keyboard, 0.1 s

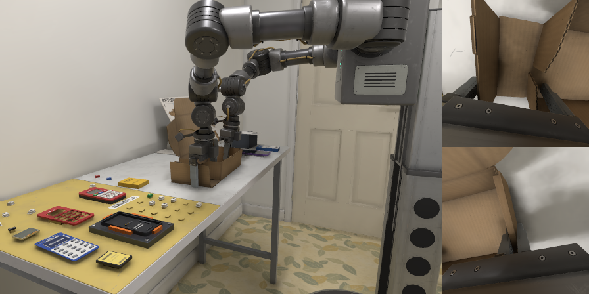R 23 277 1169, -13 99 5, 36 0 93, 9. L -55 288 920, -1 100 7, 46 -6 89, 110. Base. Camera 308, 0 20 98, 100 0 0

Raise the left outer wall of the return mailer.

R> x3 L> d2 w3
